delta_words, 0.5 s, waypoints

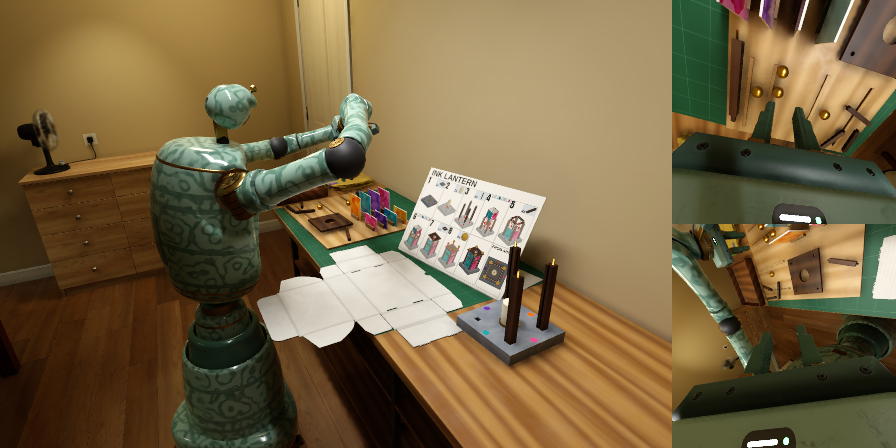R -15 313 1354, -30 71 64, 27 71 -65, 34. L 18 517 1748, 1 100 1, -89 1 -46, 26. Base. Camera 660, -2 39 92, 100 6 0

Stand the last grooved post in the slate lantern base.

R right 0 L right 0 B547523489
